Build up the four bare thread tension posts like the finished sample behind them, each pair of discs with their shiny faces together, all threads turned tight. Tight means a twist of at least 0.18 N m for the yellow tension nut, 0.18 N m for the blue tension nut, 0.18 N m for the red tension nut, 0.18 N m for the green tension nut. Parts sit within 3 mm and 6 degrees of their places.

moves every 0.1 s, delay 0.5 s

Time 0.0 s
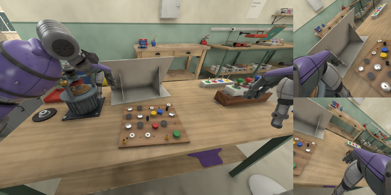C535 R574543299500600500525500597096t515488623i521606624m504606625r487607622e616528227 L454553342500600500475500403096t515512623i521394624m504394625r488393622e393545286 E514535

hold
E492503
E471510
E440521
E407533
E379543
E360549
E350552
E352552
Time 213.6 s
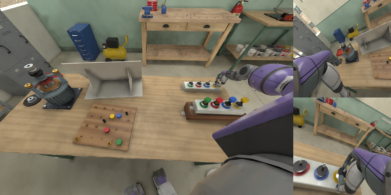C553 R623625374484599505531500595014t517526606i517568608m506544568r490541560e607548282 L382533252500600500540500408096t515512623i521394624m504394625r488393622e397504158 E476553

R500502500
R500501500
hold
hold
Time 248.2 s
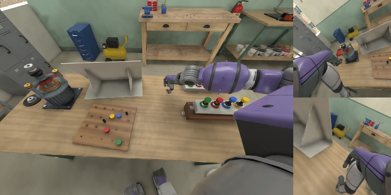C553 R526617353484599496475500597015t517526607i517568607m507543574r490540566e601547293 L382533252500600500540500408096t515512623i521394624m504394625r488393622e397504158 E476553

R452506474500486500500
R452506474500489500500
R453507475500492501500e465519509
R457510477500495501500
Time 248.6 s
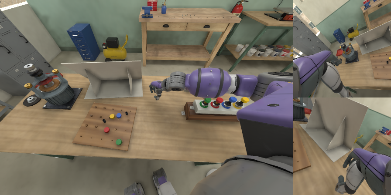C553 R505620342485599493454500589015t517526607i517568607m507543574r490540566e593555298 L382533252500600500540500408096t515512623i521394624m504394625r488393622e397504158 E476553

R463514480
R476515486
R489514493
R497509498
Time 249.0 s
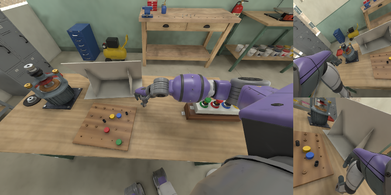C553 R484622331488599490436500577015t517526607i517568607m507543574r490540566e579564303 L382533252500600500540500408096t515512623i521394624m504394625r488393622e397504158 E476553

R499503500500500500500
R500500500
hold
R500500500
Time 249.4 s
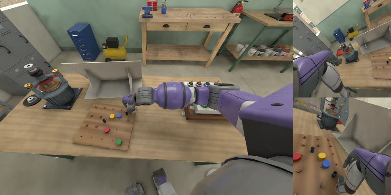C553 R469628323488599489433500574015t517526607i517568607m507543574r490540566e567572304 L382533252500600500540500408096t515512623i521394624m504394625r488393622e397504158 E476553

R499502498
R497504496
R497507495
R497510495
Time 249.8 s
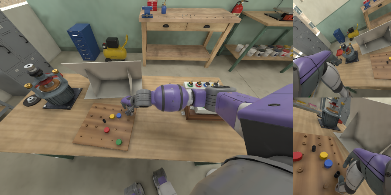C553 R468630322488599489433500574015t517526607i517568607m507543574r490540566e565573303 L382533252500600500540500408096t515512623i521394624m504394625r488393622e397504158 E476553

R498510497
R499508499
hold
hold
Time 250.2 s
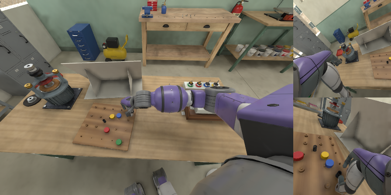C553 R467631321488599489433500574015t517526607i517568607m507543574r490540566e565574303 L382533252500600500540500408096t515512623i521394624m504394625r488393622e397504158 E476553

R500500500
hold
Rt500503500i500498501
Rt500505500i500495501
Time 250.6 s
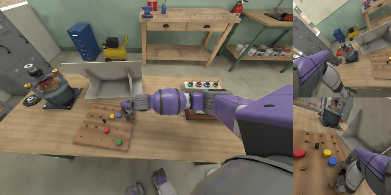C553 R466635320488599489433500574015t517526607i517568607m507543574r490540566e564576302 L382533252500600500540500408096t515512623i521394624m504394625r488393622e397504158 E476553

hold
Ri501494500
Ri501494500
Rt500501500i501494500
Rt500502500i500494500
Rt500503500i500494500
Rt500500499i500498499
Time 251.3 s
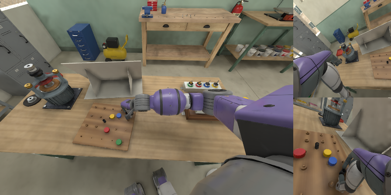C553 R466635320488599489433500574010t517530607i517565608m507543574r490540566e564576301 L382533252500600500540500408096t515512623i521394624m504394625r488393622e397504158 E476553

Rt501502498i501497497m500500499r500500498
Rt501504498m500500497r500500497
R500498500t501505498i501496497r500500497
R500495500i501495498m500500497r500500497
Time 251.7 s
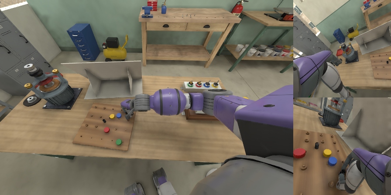C553 R466635320488599489433500574005t517531607i518558609m507543574r490540566e564576301 L382533252500600500540500408096t515512623i521394624m504394625r488393622e397504158 E476553

R500492500t500503499m500500497r500500497
R500490500m500500497r500500497
R500489500
R500488500m500500497r500501498e501493506
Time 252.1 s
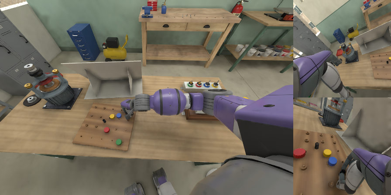C553 R466635320488599489433500574003t518532606i519557608m507543573r490540564e564576301 L382533252500600500540500408096t515512623i521394624m504394625r488393622e397504158 E476553

R501490500
R500492501
R500495500m500501498r500501499
hold
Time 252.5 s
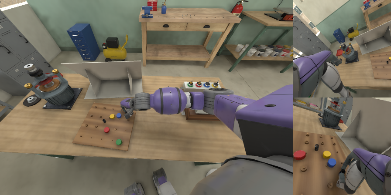C553 R466632320488599489433500574002t518533607i519557609m507543569r490540561e564575302 L382533252500600500540500408096t515512623i521394624m504394625r488393622e397504158 E476553

R500500500
hold
R500499500
R503495502
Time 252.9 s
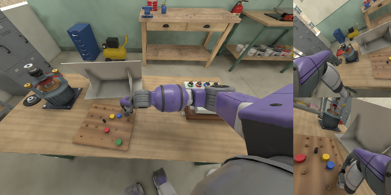C553 R466628320488599489433500574002t518533607i519557609m507543566r490541559e565573304 L382533252500600500540500408096t515512623i521394624m504394625r488393622e397504158 E476553

R508490505
R520488511500501500500
R533489518500502500500
R542491523500504500500
R547493526500507500500
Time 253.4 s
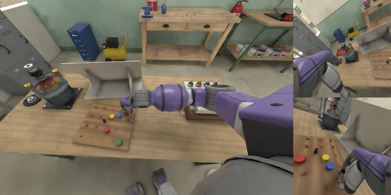C553 R466627320488599489433500574003t518533607i519557609m507544564r490542558e565573304 L382533252500600500540500408096t515512623i521394624m504394625r488393622e397504158 E476553

R548493526499510500500e536476492
R548493526500513500500e532476491
R549493527500514500500
R548494526500514500500
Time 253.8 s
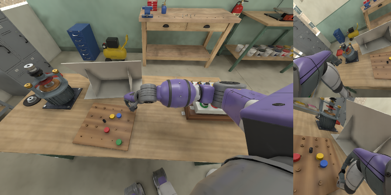C553 R475622325487599489434500575003t518533607i519557609m507544564r490542558e572568304 L382533252500600500540500408096t515512623i521394624m504394625r488393622e397504158 E476553

R548494527500514500500
R548494527500514499500
R549493527500514499500
R549493526500514500500
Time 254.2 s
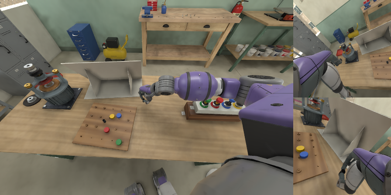C553 R495619336486599491446500584003t518533607i519557609m507544564r490542558e588558300 L382533252500600500540500408096t515512623i521394624m504394625r488393622e397504158 E476553

R549494525500514500500
R550494524500514500500
R552495523500514499500
R551495521500514499500
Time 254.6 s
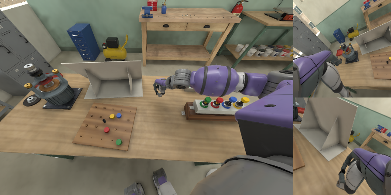C553 R516616347484599494464500593003t518533607i519557609m507544564r490542558e598550295 L382533252500600500540500408096t515512623i521394624m504394625r488393622e397504158 E476553

R551496520500514500500
R553497518500514500500
R554497516501514500500
R553497515501514500500
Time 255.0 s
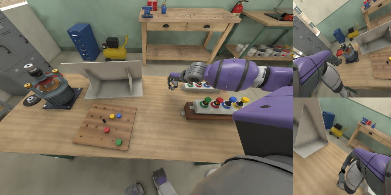C553 R537614358483599497484500599003t518533607i519557609m507544564r490542558e605541290 L382533252500600500540500408096t515512623i521394624m504394625r488393622e397504158 E476553

R554498513500514499500
R553499511500512499500
R555499510500510500500
R554500508500507500500
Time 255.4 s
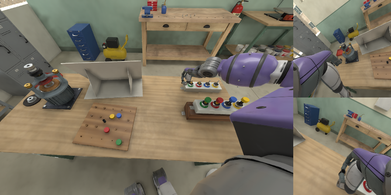C553 R560612366483599500505501600003t518533607i519557609m507544564r490542558e608535286 L382533252500600500540500408096t515512623i521394624m504394625r488393622e397504158 E476553

R551501507
R544503505
R530506503
R518507502
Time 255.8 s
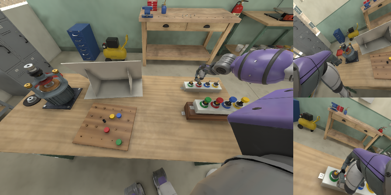C553 R583611372484599504525500597003t518533607i519557609m507544564r490542558e610531283 L382533252500600500540500408096t515512623i521394624m504394625r488393622e397504158 E476553

R508505501
hold
hold
hold
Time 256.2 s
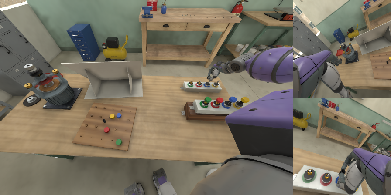C553 R605611374484599505531500595003t518533607i519557609m507544564r490542558e611530282 L382533252500600500540500408096t515512623i521394624m504394625r488393622e397504158 E476553

hold
R499501500
R499502500
R499503500
